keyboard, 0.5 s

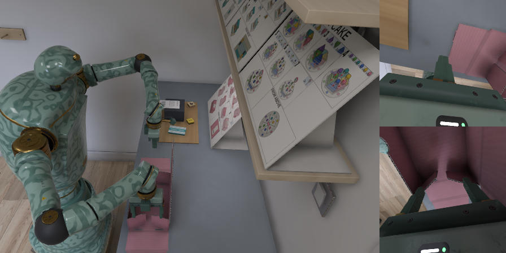R -100 908 614, 0 100 -1, 100 0 1, 87. L -112 926 1003, -1 100 0, 3 0 -100, 0. Base. Camera 993, 4 62 78, 100 -6 0

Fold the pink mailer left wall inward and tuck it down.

L> d4 f39 s4
